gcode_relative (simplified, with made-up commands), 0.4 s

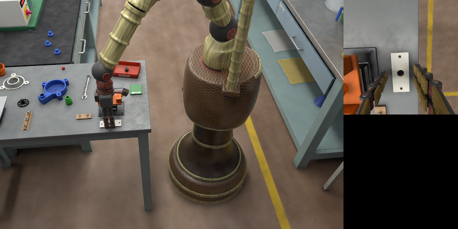R 500 368 886, 1 1 -100, -22 98 1, 56. Base. Camera 140 1290 1974, 6 -67 -74, -99 -11 2

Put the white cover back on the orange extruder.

G91 G1 X0.2 Y0.8 Z-10.1 A0.2 B-0.1 C0.3 S55.7
